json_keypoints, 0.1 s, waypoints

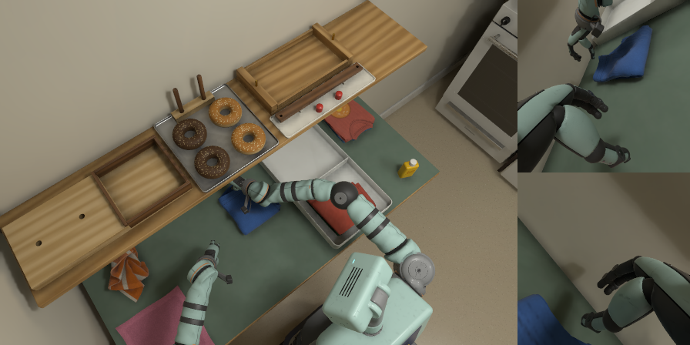R 777 3 86, 45 9 -89, 87 18 46, 40, tips 13 13 105, 18 66 106, 3 66 106. L 559 217 116, 1 0 -100, -77 64 0, 55, tips 13 -5 105, 18 -73 105, 3 -73 105. Base. Camera 187 306 1473, 36 -27 -89, -62 -79 -1
{"right": {"points": [723.1, -8.4, 193.3, 750.7, -2.6, 72.8, 802.7, 8.4, 100.1], "thumb": [12.6, 13.5, 105.0], "index": [18.0, 65.7, 105.6], "middle": [3.3, 66.1, 105.5]}, "left": {"points": [557.7, 216.1, 235.7, 529.8, 241.0, 115.6, 587.5, 192.5, 115.8], "thumb": [12.5, -5.3, 104.6], "index": [18.1, -73.2, 105.3], "middle": [3.1, -73.2, 105.4]}, "base": [0.0, 0.0, 0.000]}

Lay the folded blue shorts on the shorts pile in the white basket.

{"right": {"points": [701.3, -16.8, 193.0, 727.5, -11.6, 72.1, 780.7, -0.2, 99.4], "thumb": [12.8, 13.2, 105.0], "index": [18.0, 65.9, 105.6]}, "left": {"points": [559.7, 199.9, 231.8, 532.2, 224.5, 111.6, 589.8, 176.0, 112.0], "thumb": [12.6, -5.4, 104.6], "index": [18.1, -72.2, 105.3], "middle": [3.1, -73.4, 105.4]}, "base": [-0.3, 0.0, 0.000]}
